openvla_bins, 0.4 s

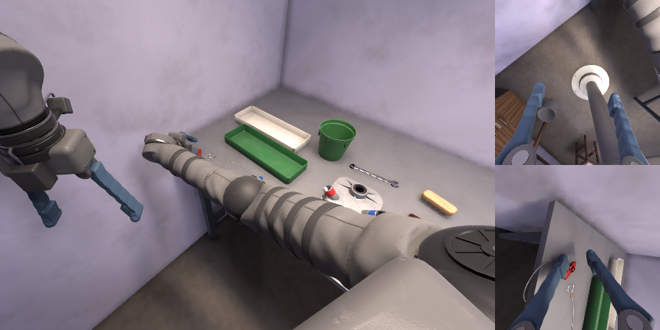R -217 -72 921, 14 -10 98, 11 -99 -12, 36. L -261 83 401, 0 71 70, 100 -5 5, 124. Camera 630, 0 -71 -70

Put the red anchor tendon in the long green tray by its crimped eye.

135 119 137 132 128 128 74 128 128 128 128 128 128 255
